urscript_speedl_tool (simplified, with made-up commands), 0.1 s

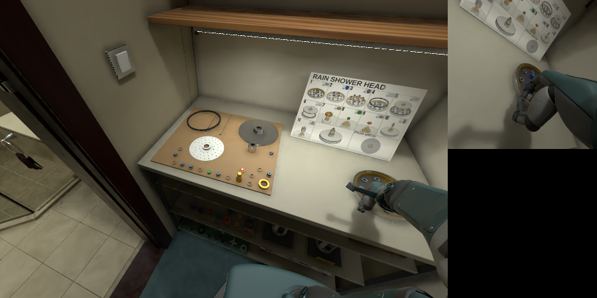R 453 536 270, -1 100 0, 72 0 69, 4, tips 18 33 106, 19 60 108, 7 44 65. Base. Camera 581, 0 71 70, 100 0 0

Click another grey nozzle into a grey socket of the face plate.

speedl(in_tool([-0.162, 0.163, -0.001, -0.05, -0.05, 0.40]), a=5)
rq_move(254)
set_thumb([0.000, 0.000, 0.000])
set_index([0.000, 0.000, 0.000])
set_middle([0.000, 0.000, 0.000])
set_base([0.000, 0.000, 0.00])
